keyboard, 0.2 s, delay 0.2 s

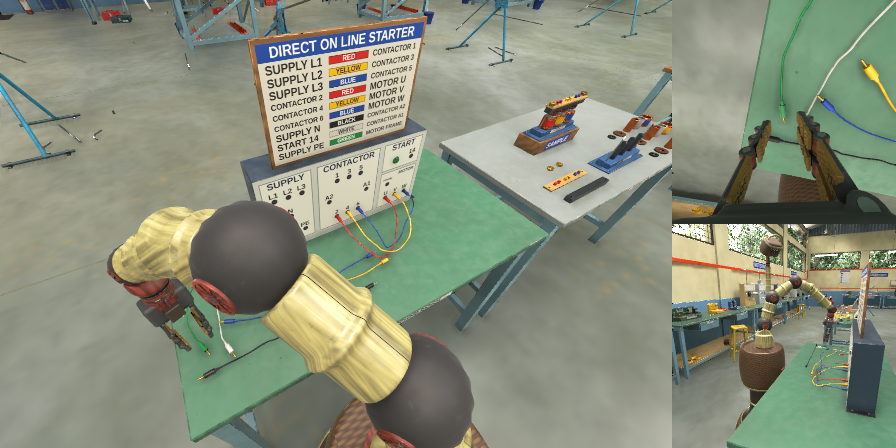R -356 728 300, 12 99 -11, 66 0 75, 42. Base. Head -25 46. Camera 802, 0 72 69, 100 -1 0

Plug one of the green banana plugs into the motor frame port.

> d1 f1 w1
